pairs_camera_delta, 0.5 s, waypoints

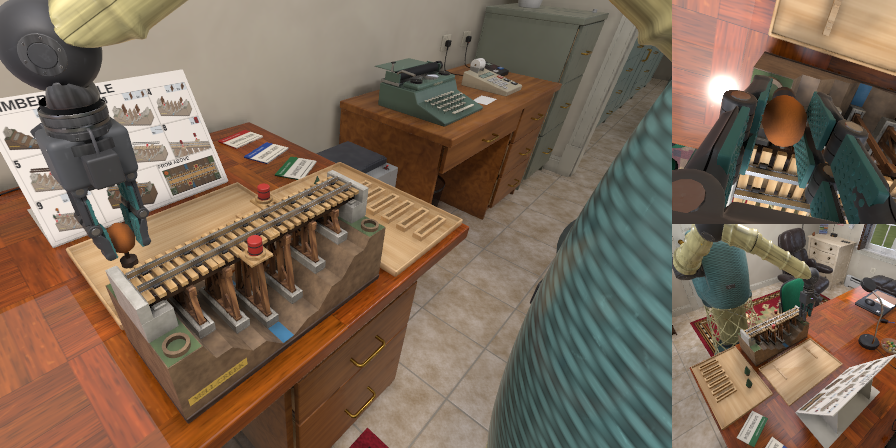R -289 12 507, -4 81 59, 70 -40 60, 31. Base. Camera 525, 4 -81 -58

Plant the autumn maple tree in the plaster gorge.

position x=-5 y=+19 z=-4 rotation rx=-0.2 ry=-0.1 rz=+0.1 grip=-6 | base forward=+0 left=+0 turn_left=+0.0
